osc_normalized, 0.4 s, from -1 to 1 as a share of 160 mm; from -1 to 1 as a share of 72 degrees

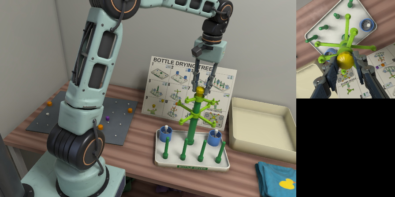R 437 -282 304, 0 0 -100, 23 97 0, 32. Base. Camera -325 -262 747, 80 19 -57, 27 -96 5

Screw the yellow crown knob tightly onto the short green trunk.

[-0.001, -0.002, 0.005, 0.000, -0.001, -0.618, 0.62, 0.000, 0.000, 0.000]
